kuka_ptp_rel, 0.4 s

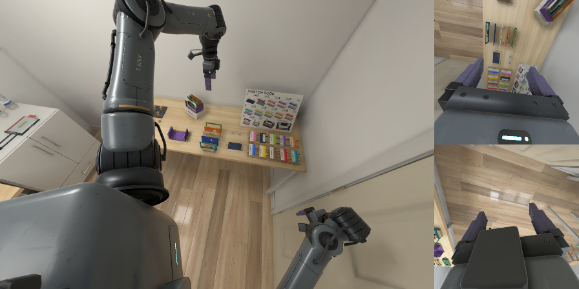R joints 31 -11 -31 77 21 -111 12, 535 7 1125, 0 0 -100, 0 -100 0, 94. L joints -16 121 -22 69 -62 42 52, 323 753 1316, 0 0 -100, 45 89 0, 94. Torso joints 747. Base. Head 75 57. Camera 178 67 1787, 14 52 -84, 97 -25 0

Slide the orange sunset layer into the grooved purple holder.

R: PTP_REL {A1 -0.27, A2 -0.06, A3 0.01, A4 -0.60, A5 0.25, A6 0.82, A7 -0.29}
L: PTP_REL {A1 -0.25, A2 -0.59, A3 0.24, A4 0.06, A5 0.28, A6 -0.61, A7 0.19}
SET_torso({t1 -37.0})
